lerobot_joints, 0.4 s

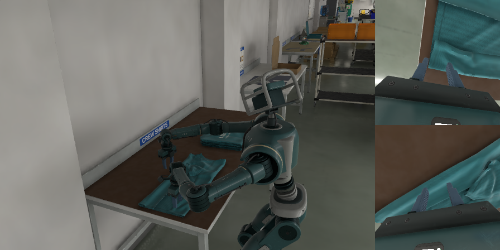R joints 83 6 -84 39 -105 89 58, 631 -124 899, 4 -11 -99, -44 -89 8, 46. L joints 75 49 -85 106 -102 80 49, 458 191 873, 7 -9 -99, -14 -99 8, 45. Torso joints 379. Base. Camera -64 1454 1829, 31 -88 -37, -95 -32 -5
{"right_j1.pos": 83.0, "right_j2.pos": 6.4, "right_j3.pos": -83.6, "right_j4.pos": 38.7, "right_j5.pos": -105.3, "right_j6.pos": 89.3, "right_j7.pos": 58.5, "right_grip.pos": 42, "left_j1.pos": 75.1, "left_j2.pos": 48.8, "left_j3.pos": -84.7, "left_j4.pos": 105.7, "left_j5.pos": -101.7, "left_j6.pos": 80.3, "left_j7.pos": 48.9, "left_grip.pos": 41, "t1.pos": 379.0, "forward.pos": 0.0, "left.pos": 0.0, "turn_left.pos": 0.0}

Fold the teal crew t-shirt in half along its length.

{"right_j1.pos": 83.0, "right_j2.pos": 6.3, "right_j3.pos": -83.7, "right_j4.pos": 38.8, "right_j5.pos": -105.3, "right_j6.pos": 89.3, "right_j7.pos": 58.5, "right_grip.pos": 42, "left_j1.pos": 75.4, "left_j2.pos": 43.4, "left_j3.pos": -84.8, "left_j4.pos": 103.5, "left_j5.pos": -102.2, "left_j6.pos": 81.2, "left_j7.pos": 49.6, "left_grip.pos": 41, "t1.pos": 379.0, "forward.pos": 1.4, "left.pos": 11.6, "turn_left.pos": 2.1}
